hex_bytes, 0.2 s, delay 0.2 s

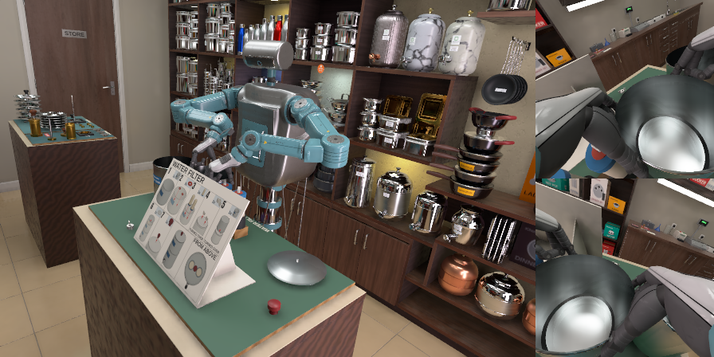R -225 466 1345, 16 93 -33, -90 0 -44, 76, tips 9 -15 121, 13 109 122, 6 44 73. L -158 467 1214, -16 94 31, 89 0 46, 73, tips 10 13 122, 12 -106 123, 6 -44 73. Base. Camera 632, 2 34 94, 100 -7 0

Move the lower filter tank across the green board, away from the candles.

8008008008008008005E284082C81180B7EB80A8008008008008008008008008005B182F7EE80381280580180180181A800800800
